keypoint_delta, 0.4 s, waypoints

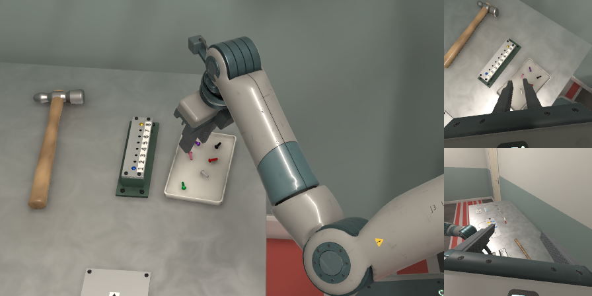R -107 529 1170, -49 43 -76, -82 7 56, 128. L -13 955 974, -23 93 28, 74 -2 67, 28. Camera 1839, 3 71 71, 100 -4 0

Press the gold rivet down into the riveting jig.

R500500500500500501500500501 L486536530555517432559515428
